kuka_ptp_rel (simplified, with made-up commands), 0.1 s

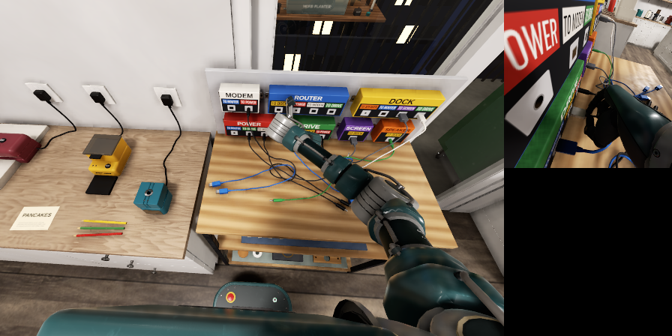R joints 48 21 -62 73 8 -103 145, 628 -181 50, 41 -7 -91, -12 -99 2, 0, tips 13 41 106, 19 55 109, 7 45 63, -10 43 56, -22 42 51. Torso joints 757. Base. Head 3 57. Camera 118 0 665, 54 3 -84, 5 -100 0

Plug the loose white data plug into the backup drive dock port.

PTP_REL {A1 0.15, A2 -0.21, A3 0.03, A4 -0.53, A5 -0.02, A6 0.27, A7 -0.12}
SET_base({forward -0.3, left 0.0, turn_left 0.00})
